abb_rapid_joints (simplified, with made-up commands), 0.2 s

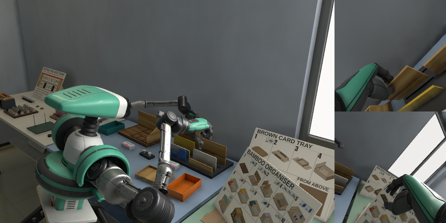R joints -37 95 94 135 69 -74 53, 498 -261 1097, 49 0 -87, 87 0 49, 20, tips 15 30 125, 24 64 126, 6 65 125, -10 40 66, -22 39 59. L joints 118 21 -98 54 60 -77 45, 762 217 928, -1 32 -95, -97 -24 -7, 1, tips 15 -38 124, 23 -54 126, 6 -55 125, -10 -42 56, -22 -42 51. Torso joints 130. Base. Camera -199 -1136 1605, 48 81 -33, 86 -51 1
T_ROB_R: MoveAbsJ [-37.4,95.0,93.7,135.3,68.8,-73.8,53.4], v10, fine, tool0;
T_ROB_R: g_MoveTo 20.0;
T_ROB_R: Set_thumb [14.6,29.5,124.7];
T_ROB_R: Set_index [23.9,64.3,125.7];
T_ROB_R: Set_middle [6.4,64.7,125.2];
T_ROB_R: Set_ring [-10.1,40.0,65.8];
T_ROB_R: Set_little [-21.8,38.8,59.4];
T_ROB_L: MoveAbsJ [118.3,21.0,-98.1,54.4,59.7,-77.0,45.0], v10, fine, tool0;
T_ROB_L: g_MoveTo 1.2;
T_ROB_L: Set_thumb [14.7,-38.3,124.1];
T_ROB_L: Set_index [23.3,-54.4,125.5];
T_ROB_L: Set_middle [5.9,-54.6,125.2];
T_ROB_L: Set_ring [-9.8,-42.5,55.8];
T_ROB_L: Set_little [-22.0,-42.1,50.8];
Set_torso [129.9];
Set_base [0.0,0.0,0.0];

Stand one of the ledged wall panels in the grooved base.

T_ROB_R: g_MoveTo 19.6;
T_ROB_R: Set_thumb [14.6,29.6,124.7];
T_ROB_R: Set_index [23.9,64.3,125.8];
T_ROB_R: Set_middle [6.4,64.4,125.9];
T_ROB_R: Set_ring [-10.2,40.0,65.8];
T_ROB_R: Set_little [-21.3,39.3,59.1];
T_ROB_L: MoveAbsJ [121.2,21.2,-95.7,54.3,60.7,-78.6,40.5], v200, fine, tool0;
T_ROB_L: g_MoveTo 0.0;
T_ROB_L: Set_thumb [16.0,-52.4,119.1];
T_ROB_L: Set_index [21.8,-47.0,122.8];
T_ROB_L: Set_middle [6.0,-48.0,121.7];
T_ROB_L: Set_ring [-9.9,-42.0,55.9];
T_ROB_L: Set_little [-21.7,-42.2,50.6];
Set_base [0.0,-0.1,0.0];
